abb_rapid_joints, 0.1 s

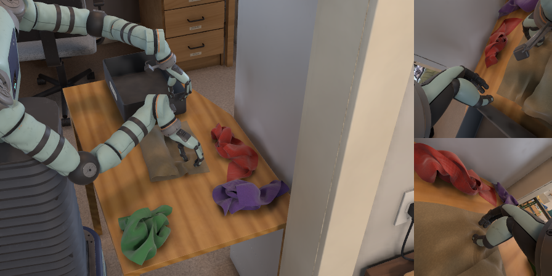R joints 42 10 -29 81 29 -117 112, 564 -135 811, 2 -1 -100, 77 -64 2, 25, tips 13 23 103, 18 59 104, 4 63 104. L joints 66 34 -52 88 77 -95 71, 560 68 912, -16 5 -99, -94 29 17, 15, tips 13 -26 104, 18 -53 105, 3 -53 105. Torso joints 255. Base. Camera 367 -1332 1877, 16 76 -63, 98 -20 0
T_ROB_R: MoveAbsJ [41.7,10.5,-28.7,81.1,28.5,-116.5,111.7], vmax, fine, tool0;
T_ROB_R: g_MoveTo 25.2;
T_ROB_R: Set_thumb [13.2,23.0,103.0];
T_ROB_R: Set_index [17.6,58.8,104.2];
T_ROB_R: Set_middle [3.5,62.8,104.4];
T_ROB_L: MoveAbsJ [66.3,33.7,-52.1,87.9,77.0,-94.7,71.1], vmax, fine, tool0;
T_ROB_L: g_MoveTo 14.7;
T_ROB_L: Set_thumb [12.8,-25.7,104.3];
T_ROB_L: Set_index [17.8,-53.0,105.1];
T_ROB_L: Set_middle [3.4,-53.0,105.0];
Set_torso [254.5];
Set_base [0.0,0.0,0.0];

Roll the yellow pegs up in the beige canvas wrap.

T_ROB_R: MoveAbsJ [41.6,10.5,-29.1,81.0,28.2,-116.2,111.8], vmax, fine, tool0;
T_ROB_R: g_MoveTo 48.6;
T_ROB_R: Set_thumb [13.2,6.0,104.0];
T_ROB_R: Set_index [17.5,68.3,104.8];
T_ROB_R: Set_middle [3.5,68.2,104.6];
T_ROB_L: Set_thumb [12.9,-25.6,104.4];
T_ROB_L: Set_index [17.7,-53.2,105.1];
T_ROB_L: Set_middle [3.4,-52.6,105.2];
